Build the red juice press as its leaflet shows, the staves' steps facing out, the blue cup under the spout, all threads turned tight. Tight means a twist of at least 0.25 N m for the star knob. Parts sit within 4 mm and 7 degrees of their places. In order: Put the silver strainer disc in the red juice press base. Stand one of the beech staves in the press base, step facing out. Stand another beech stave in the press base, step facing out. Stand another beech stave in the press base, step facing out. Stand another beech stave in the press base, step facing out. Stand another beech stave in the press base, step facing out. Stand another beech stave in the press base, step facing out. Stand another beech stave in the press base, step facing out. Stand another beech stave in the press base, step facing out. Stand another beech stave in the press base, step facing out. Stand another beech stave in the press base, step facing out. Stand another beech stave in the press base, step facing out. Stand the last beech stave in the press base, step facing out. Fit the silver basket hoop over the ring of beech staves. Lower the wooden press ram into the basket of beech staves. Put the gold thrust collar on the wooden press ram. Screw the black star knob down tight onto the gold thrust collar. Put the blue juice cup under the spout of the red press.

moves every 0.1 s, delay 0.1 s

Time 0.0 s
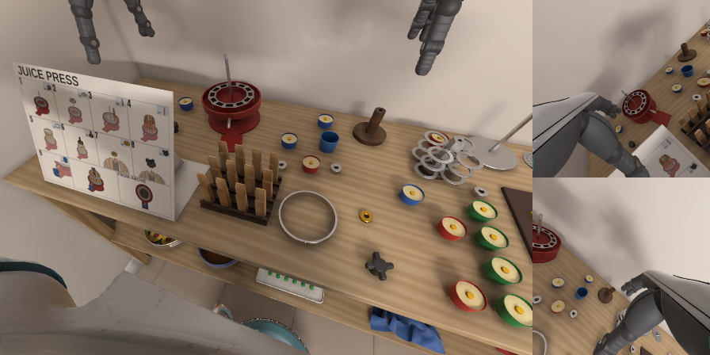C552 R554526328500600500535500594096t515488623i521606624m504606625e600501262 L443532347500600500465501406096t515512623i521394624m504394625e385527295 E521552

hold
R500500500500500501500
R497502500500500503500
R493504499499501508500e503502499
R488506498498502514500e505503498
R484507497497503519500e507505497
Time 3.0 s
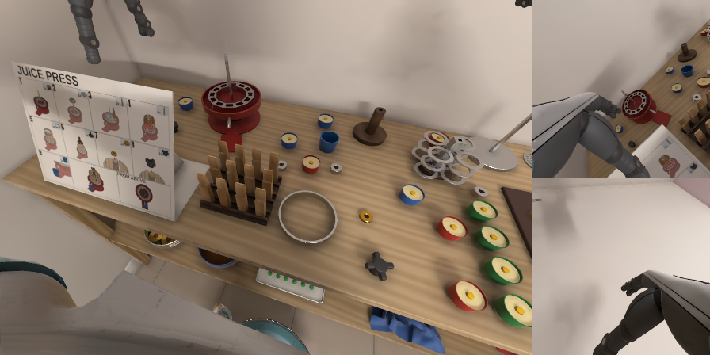C552 R609529345524558578461432562096t515488623i521606624m504606625e632533226 L443531347500600500465501406096t515512623i521394624m504394625e385527295 E521552

R513536482484513526500
R509527484487511520500
R506519487490508514500
R503512492494505509500
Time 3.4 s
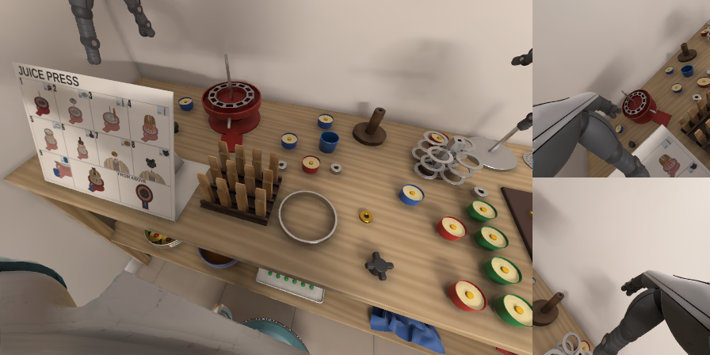C552 R616549336504585553508447584096t515488623i521606624m504606625e633534221 L443532347500600500465501406096t515512623i521394624m504394625e385527295 E521552

hold
hold
hold
hold
hold
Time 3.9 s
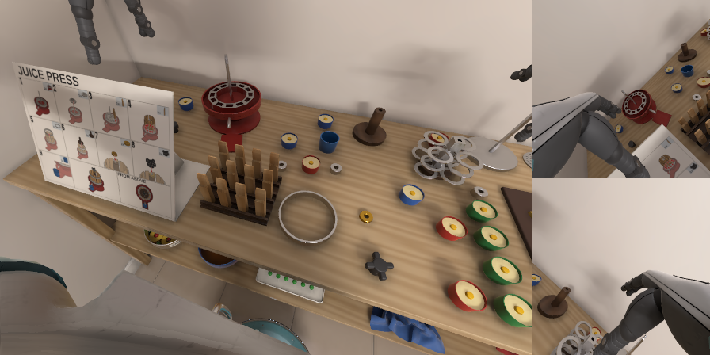C552 R616552334500587549516452586096t515488623i521606624m504606625e633535220 L443532347500600500465501406096t515512623i521394624m504394625e385527295 E521552

B501497505
B504489517
B507478533
B511469547
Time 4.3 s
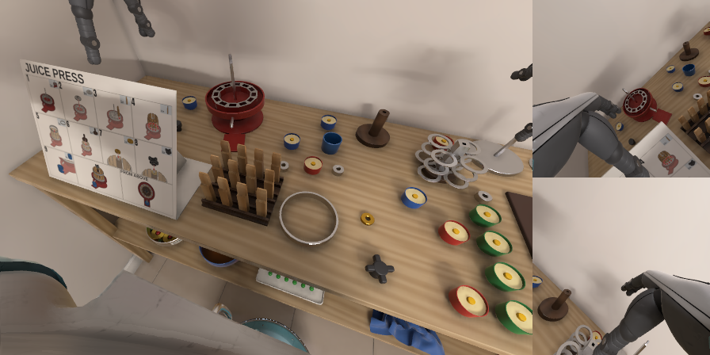C552 R616551334500587549516452586096t515488623i521606624m504606625e632535218 L443532347501600500465501406096t515512623i521394624m504394625e385527296 E521552

B514462557
B515458564
B516456568
B517456568
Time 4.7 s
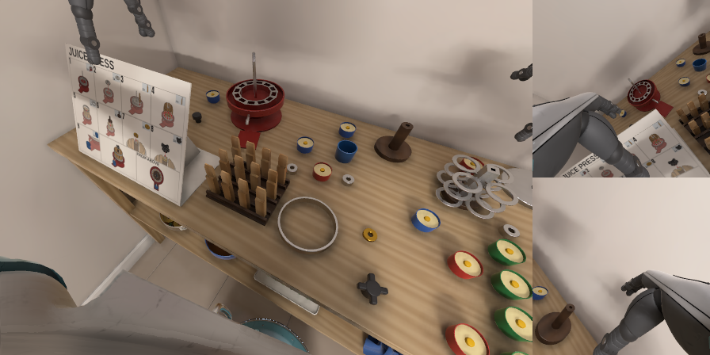C552 R616552334500587549516452586096t515488623i521606624m504606625e633535220 L443532347500600501465501406096t515512623i521394624m504394625e384527294 E521552

B516458564
B514463557
R499500500 B511470547
B507479533
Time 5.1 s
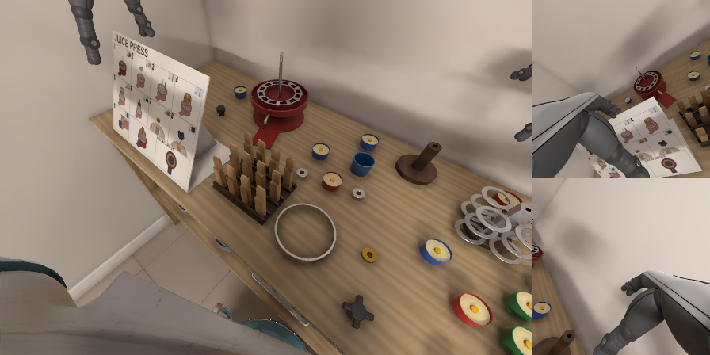C552 R616552334500587549516452586096t515488623i521606624m504606625e631535218 L443532347500600501465501406096t515512623i521394624m504394625e384527297 E521552

B504489518
hold
hold
hold
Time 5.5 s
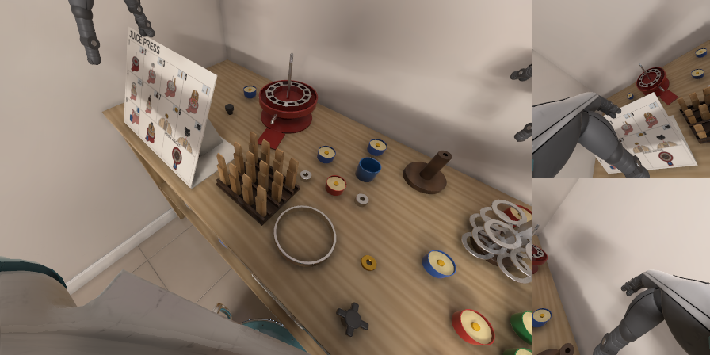C552 R616552334500587549516452586096t515488623i521606624m504606625e633535220 L443532347500600501465501406096t515512623i521394624m504394625e384527294 E521552

hold
hold
hold
hold
R507500494499502501500t500505501i500495501m500495500
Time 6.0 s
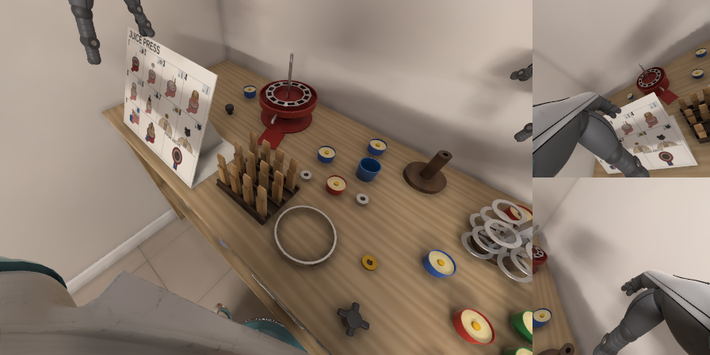C552 R616552334500587549516452586096t515488623i521606624m504606625e633535220 L443532347500600500465501406096t515512623i521394624m504394625e385527295 E521552

R516500488498505502500t500510501i500490501m500489500
R529499477497509503500t500511501i500488501m500488500
R541499468496513504500t500513500i500488500m500488500
R549500462495515505500t500512500i500489500m500488500
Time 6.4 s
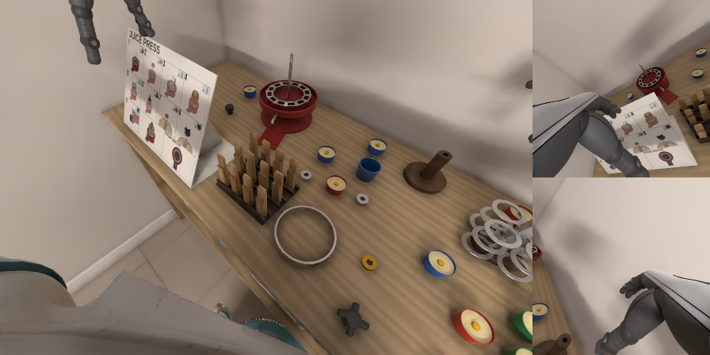C552 R623552328501589546523455586085t515497624i521596626m504597625e633534215 L443532347500600500465501406096t515512623i521394624m504394625e385527294 E521552

R551500460495516506500t500512500i500489500m500488500
R552500460495516506500t500513500i500489500m500488500
R552500460496516506500t500501500i500498500m500496500
R552499460496515507500t500509499i500495499m500498499
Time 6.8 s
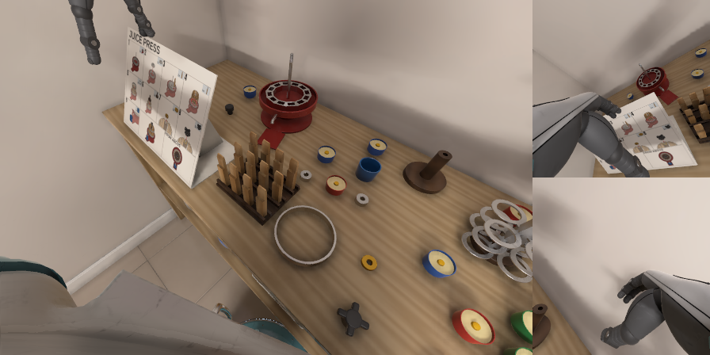C552 R644552312503592540546463581056t515511624i521582626m504583625e634533202 L443532347500600500465501406096t515512623i521394624m504394625e384527295 E521552

R552500460496515507500t499500500i500498500m500498500
R552503460497516507500t500504500i500495500m500495500
R552507460498517507500t500503500i500496500
R550516461498517508500t501507500i500496500m500499500
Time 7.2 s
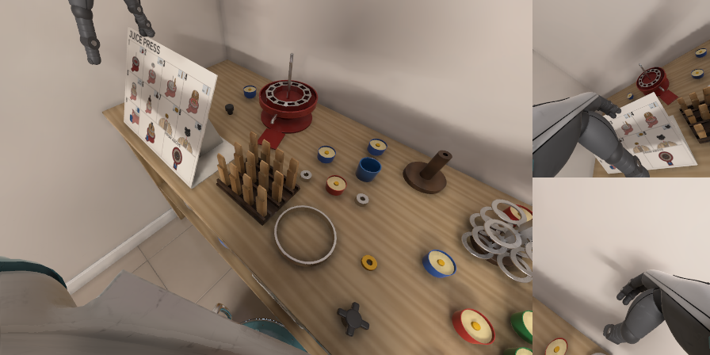C552 R667552294502594534567473570048t515515624i521578625m504579625e632533192 L443532347500600500465501406096t515512623i521394624m504394625e384527295 E521552

R548525463498516508500t501520496i500487498m500495499
R544535466499516508500t500502500i500498500m500499500
R539543469500516508500t500496500i500503500
R535548473500516507500t499490502i500507501
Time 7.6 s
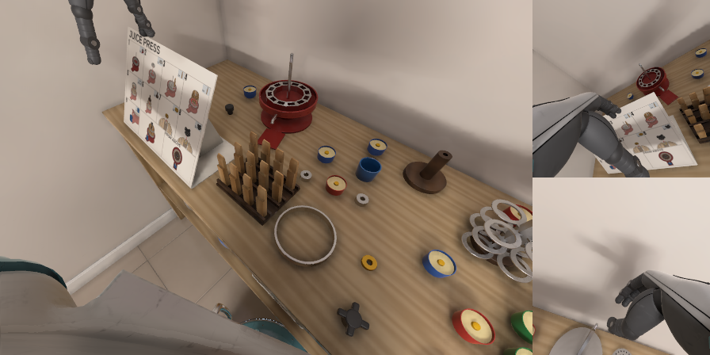C552 R687562278498595532584484552028t516528623i521569624m504574625e631533188 L443532347500600500465501406096t515512623i521394624m504394625e384527295 E521552

R533551475501515507500
R531553476501515507500
R530552476501514506500
R527546478502513505500
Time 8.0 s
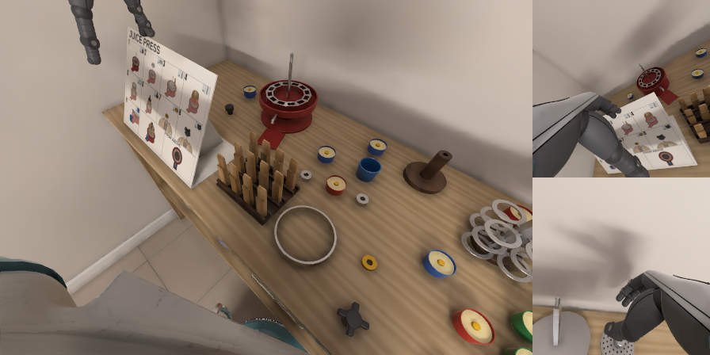C552 R701584267495594534595494532042t515518625i521575625m504575625e631535189 L443532347500600500465501406096t515512623i521394624m504394625e385527295 E521552

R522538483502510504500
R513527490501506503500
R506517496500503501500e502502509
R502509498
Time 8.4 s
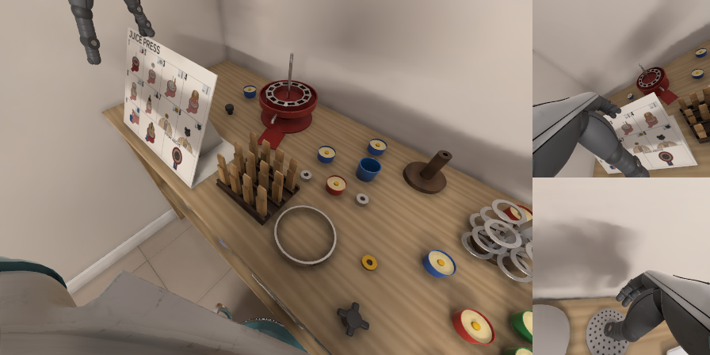C552 R710600260493593537598500518042t515518625i521575625m504575625e632540195 L443532347500600500465501406096t515512623i521394624m504394625e384527295 E521552

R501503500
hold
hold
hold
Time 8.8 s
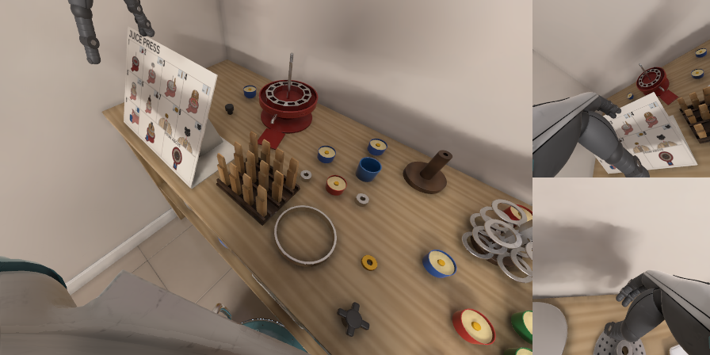C552 R711603260494593537599500516042t515518625i521575625m504575625e633539197 L443531347500600500465501406096t515512623i521394624m504394625e385527295 E521552

hold
R497500495
R493500490
R489499483
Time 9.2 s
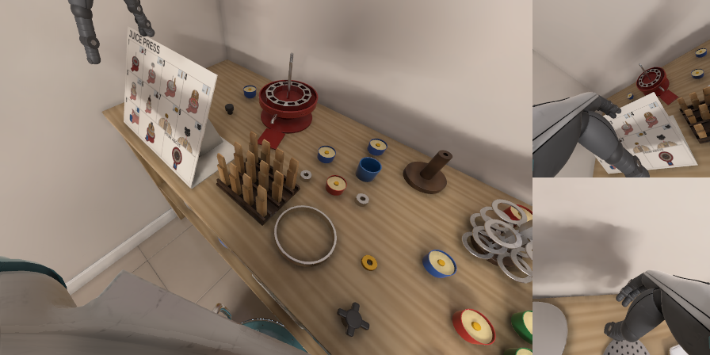C552 R710602259494593537599500517042t515518625i521575625m504575625e633539195 L443531347500600500465501406096t515512623i521394624m504394625e385527295 E521552

R486499481
R489499484
R494499490
R497500496
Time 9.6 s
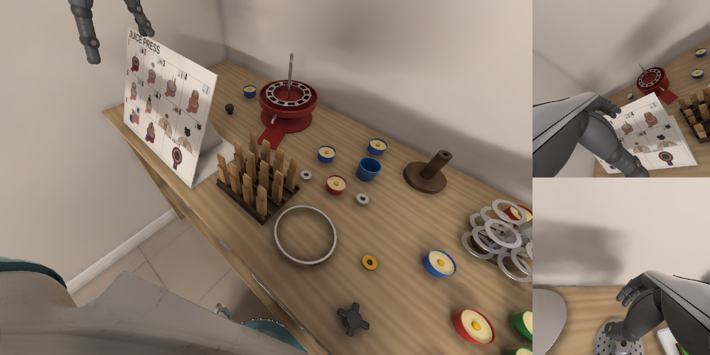C552 R706602252494593537599500516042t515518625i521575625m504575625e631536186 L443531347500600500465501406096t515512623i521394624m504394625e385527295 E521552

hold
R499500499
hold
hold
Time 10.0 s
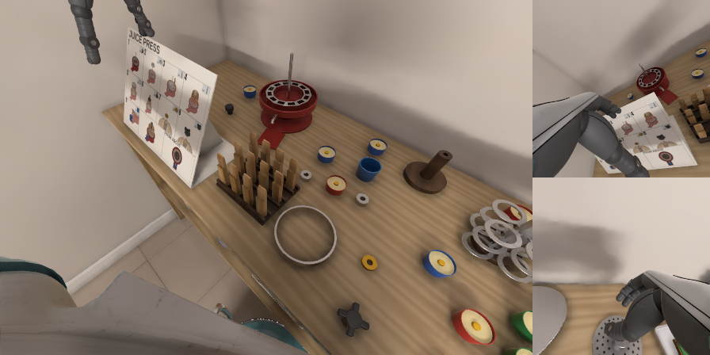C552 R705602251494593537599500517042t515518625i521575625m504575625e630536185 L443531347500600500465501406096t515512623i521394624m504394625e385527295 E521552

hold
R497500493
R493500485
R492499483
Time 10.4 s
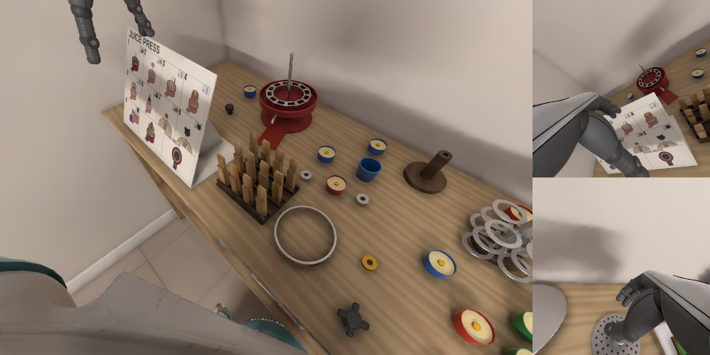C552 R704602249494593537599500516042t515518625i521575625m504575625e630536183 L443532347500600500465500406096t515512623i521394624m504394625e384527294 E521552

R493499487
R496500493
R498501497
hold
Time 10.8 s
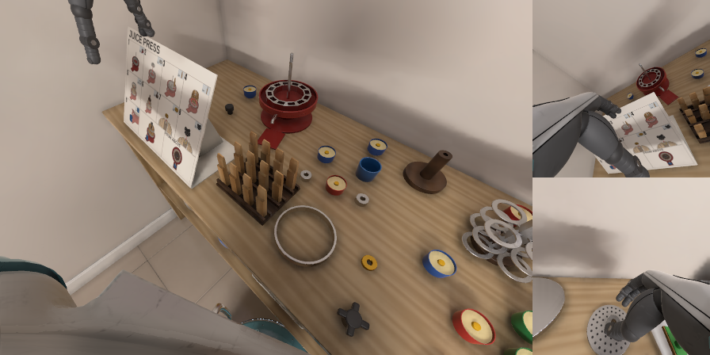C552 R701602244494593537599500517042t515518625i521575625m504575625e628534178 L443531347500600500465501406096t515512623i521394624m504394625e385527295 E521552

hold
hold
R500510500
R501521499t500504500i500497500m500498500
R501524499t500506500i500495500m500495500
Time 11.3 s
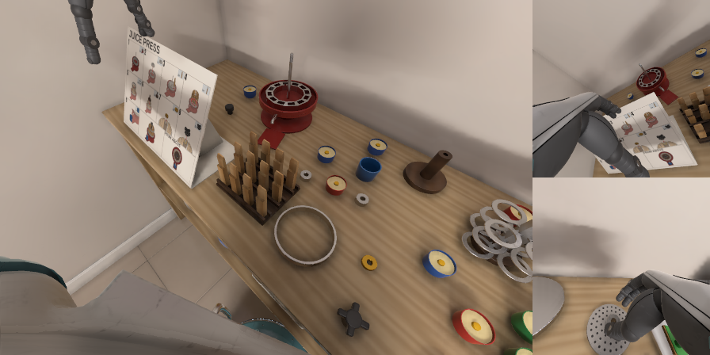C552 R701603244494593537599500517042t515518625i521575625m504575625e628534179 L443531347500600500465501406096t515512623i521394624m504394625e385527295 E521552

R500519500t500506500i500495500
R500510500t500505500i500495500m500495500
Rt500505500i500495500m500495500
Rt500505500i500495500m500495500
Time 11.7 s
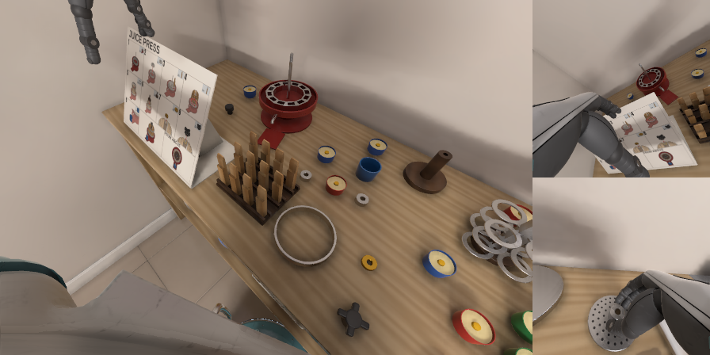C552 R701611244494593537599500517031t515524625i521570625m504570625e629536181 L443531347500600500465501406096t515512623i521394624m504394625e385527295 E521552

R500500500t500505500i500495500m500495500
Rt500505500i500495500m500495500
Rt500502499i500498500m500499500
Rt501507498i500496499m500499499
Rt501513496i500493497m500498498
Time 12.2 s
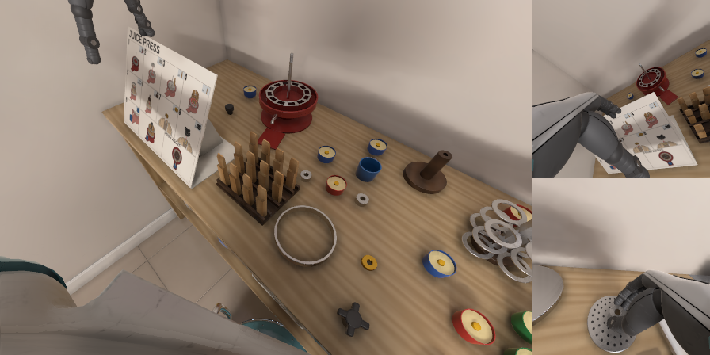C552 R701611244494593537599500517023t515528625i521565626m504565626e629536182 L443531347500600500465501406096t515512623i521394624m504394625e385527295 E521552

Rt501514496i500492497m500497498
R500495500t501514496i499492497m500496498
R500487500i499492498m500495499
R495475503t501508498i499495499m500496500
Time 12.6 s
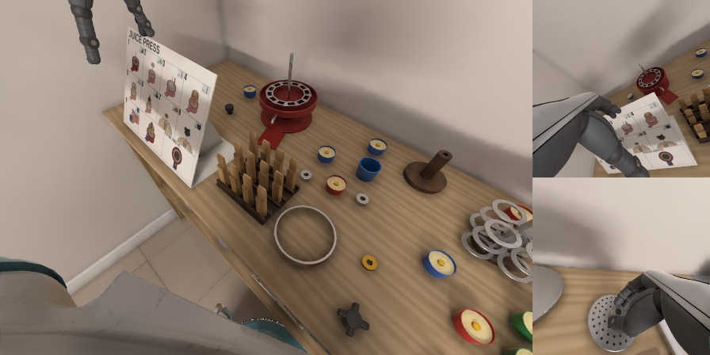C552 R701610244494593537599500516020t515530624i521564625m504566625e629535181 L443531347500600500465501406096t515512623i521394624m504394625e384527295 E521552

R486462508500502501500
R474455514500504501500t501510498i500494499m501496499
R463457520500506500500t500511497i500492498
R456462525500507500500t500513497m501495498
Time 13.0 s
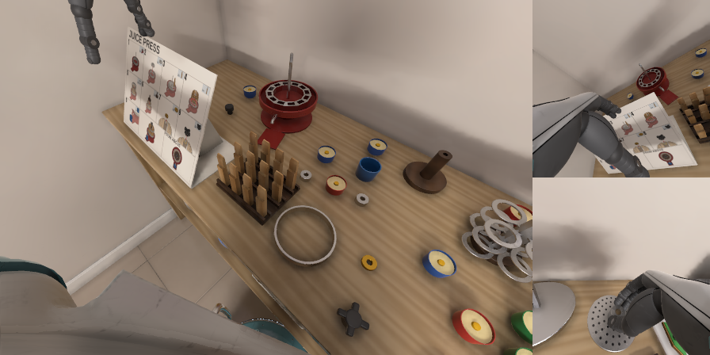C552 R696597247494593537599501514020t516530624i521565625m504566626e626531175 L443531347500600500465501406096t515512623i521394624m504394625e384527295 E521552

R453465528500507500500
R453472533500507500500
R454482540500507500500
R458491548500507501500
